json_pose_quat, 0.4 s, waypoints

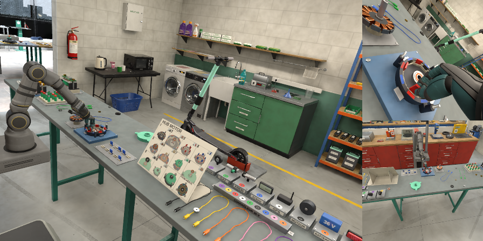R 476 53 67, 4 3 -100, 95 31 5, 0, tips 13 34 105, 19 46 106, 7 46 105. Base. Camera -276 -1400 773, 70 62 -34, 69 -70 15
{"arm": {"position": [0.476, 0.053, 0.067], "rotation": [0.007, 0.588, 0.809, 0.024], "gripper": 0.000, "thumb": [0.013, 0.034, 0.105], "index": [0.019, 0.046, 0.106], "middle": [0.007, 0.046, 0.105]}, "base": [0.000, 0.000, 0.000]}

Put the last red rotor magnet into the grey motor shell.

{"arm": {"position": [0.474, 0.052, 0.059], "thumb": [0.015, 0.054, 0.095], "index": [0.017, 0.035, 0.101], "middle": [0.005, 0.035, 0.100]}}
